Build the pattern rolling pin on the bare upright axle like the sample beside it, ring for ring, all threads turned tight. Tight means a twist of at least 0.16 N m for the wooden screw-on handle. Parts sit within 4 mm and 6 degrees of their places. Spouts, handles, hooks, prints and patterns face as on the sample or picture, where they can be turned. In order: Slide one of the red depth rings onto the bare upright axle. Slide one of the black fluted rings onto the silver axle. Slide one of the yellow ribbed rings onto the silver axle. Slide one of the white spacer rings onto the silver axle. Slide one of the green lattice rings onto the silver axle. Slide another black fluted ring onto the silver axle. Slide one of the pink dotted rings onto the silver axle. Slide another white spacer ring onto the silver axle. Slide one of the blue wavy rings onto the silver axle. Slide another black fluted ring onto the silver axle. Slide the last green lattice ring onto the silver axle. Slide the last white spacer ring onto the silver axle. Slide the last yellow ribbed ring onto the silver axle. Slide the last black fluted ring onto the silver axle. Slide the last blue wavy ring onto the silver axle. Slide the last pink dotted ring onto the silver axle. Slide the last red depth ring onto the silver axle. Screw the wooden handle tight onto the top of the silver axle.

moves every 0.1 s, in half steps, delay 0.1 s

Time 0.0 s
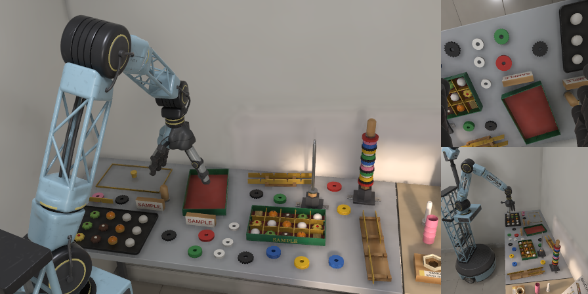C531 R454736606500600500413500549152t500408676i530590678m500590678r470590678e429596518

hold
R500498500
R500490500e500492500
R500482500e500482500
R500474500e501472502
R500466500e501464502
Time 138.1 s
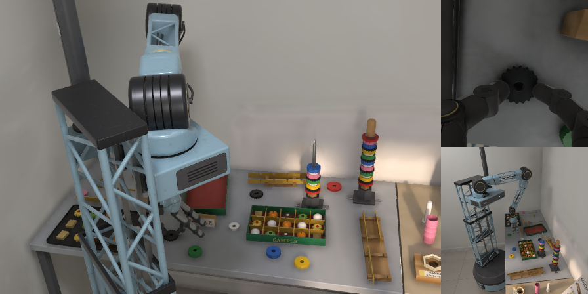C531 R436805618501600500600499491028t500481676i530618663m500533678r470618663e448629659

R508468502i500492505r500492505
R511458501i500492505r500492505e500454496
R513462501498498499500i500494504r500493504
R511472501i500493504r500493504
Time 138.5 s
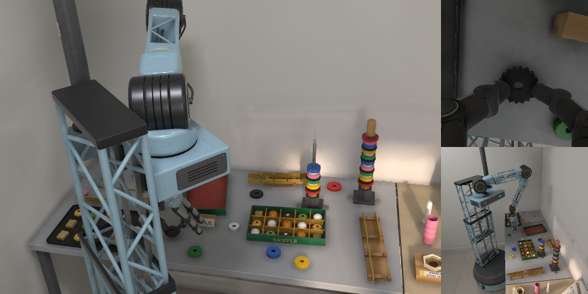C531 R438799618502600500600499491028t500482676i530607670m500533678r470608670e449622658

R506486501r500493504
hold
Ri500497501r500496502
R500500500
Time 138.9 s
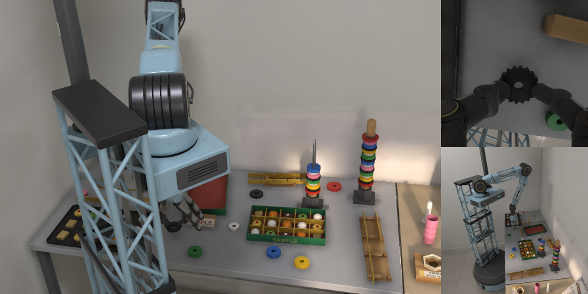C531 R439796618502600500600498492028t500482676i530601674m500533678r470600674e449618657

R502498501i500497501r500498501
R508488502i500496502r500498501
R519476502500498500500
R537460506502496501500
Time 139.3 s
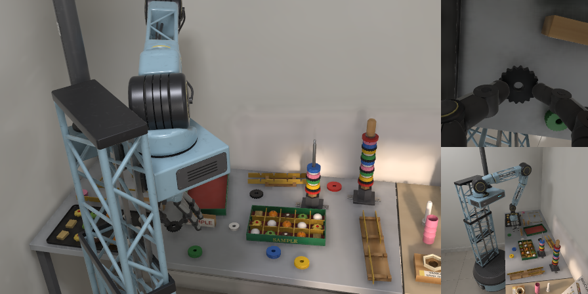C531 R440795618502600500600498492028t500482676i530598675m500533678r470598675e449617657

R556444508500494500500
R576436513500492500500
R586434515499488502500
R594438517499488502500
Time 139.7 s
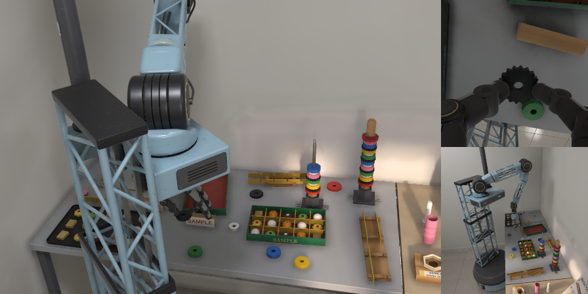C531 R451784620502600500600498496028t500482676i530595676m500533678r470597676e460604654

R595440517500488500500
R595442519500488500500
R595444519500486500500
R596446520498486499500
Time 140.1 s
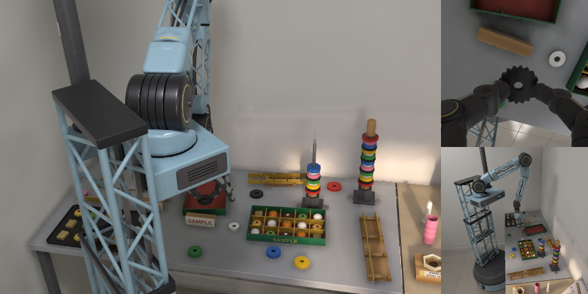C531 R472770624501600501600499506028t500482676i530595676m500533678r470597676e478588646

R596446520497486501500
R596446520499486502500
R598448521500486500500
R598448521500486500500
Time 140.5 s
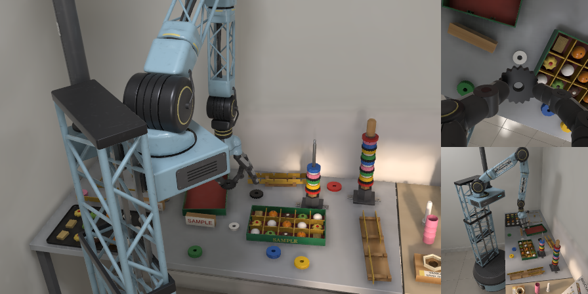C531 R493758629500600500599500517028t500482676i530595676m500533678r470597676e494573634

R596448522500486500500
R597448523500486500500
R599450524500486500500
R597450523500486500500
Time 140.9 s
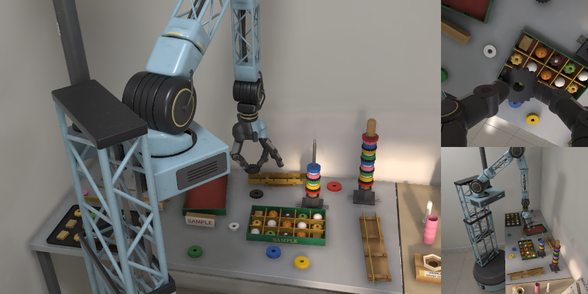C531 R514747634500600500596500528028t500482676i530595676m500533678r470597676e508563620

R597452523500486500500e558476432
R598452525500488500500e557482434
R601454524501488498500e553488438
R601458524501490498500e549496446
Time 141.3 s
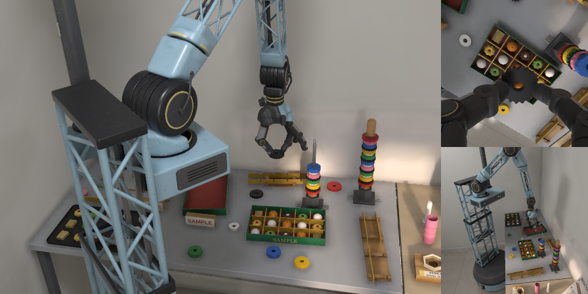C531 R535736639500600500593500538028t500482676i530595676m500533678r470597676e520557605

R600464522500490500500e548504454
R596472522500492500500e545510464
R586480520500494500500e539514472
R562488513
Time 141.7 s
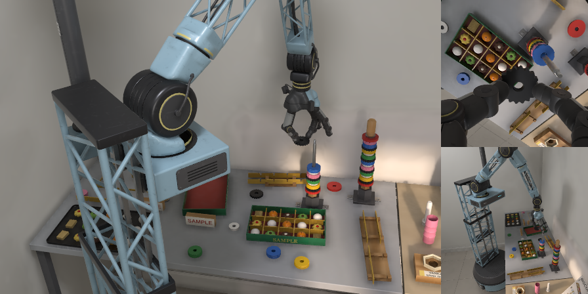C531 R555729644500600500590500544028t500482676i530595676m500533678r470597676e530558595

R539494507501498498500
R515498505
R504500502
hold
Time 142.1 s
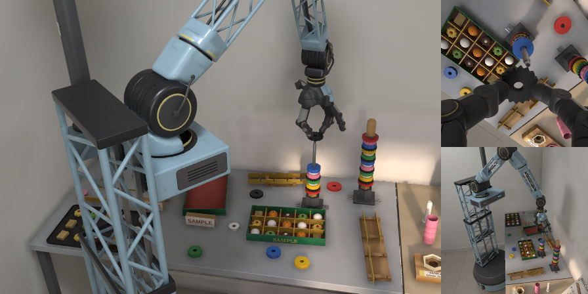C531 R567726646500600500589500547028t500482676i530595676m500533678r470597676e535560592

hold
R499504511500498500500
R502510521500496500500
R505520528500492500500
